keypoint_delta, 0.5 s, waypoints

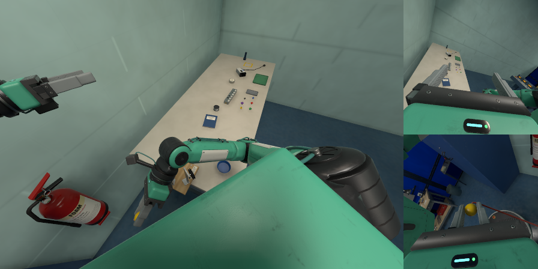R -176 447 57, -48 55 -68, -38 57 73, 29. L -290 175 317, 68 7 73, 71 -29 -64, 110. Camera 1667, 0 79 62, 100 0 0

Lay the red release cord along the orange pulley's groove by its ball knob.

R529682436441506545452486551 L500500500501500501501500501
